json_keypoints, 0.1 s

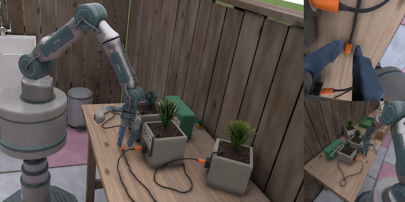R 290 -429 862, -14 5 -99, -94 30 15, 30. Base. Camera -322 -1451 1646, 54 73 -42, 83 -54 12
{"arm": {"points": [306.2, -435.3, 980.4, 313.1, -436.5, 858.0, 266.0, -421.7, 865.4]}, "base": [0.0, 0.0, 0.000]}

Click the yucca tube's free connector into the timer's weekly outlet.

{"arm": {"points": [306.8, -435.5, 961.0, 313.8, -436.9, 838.7, 266.7, -422.0, 846.0]}}
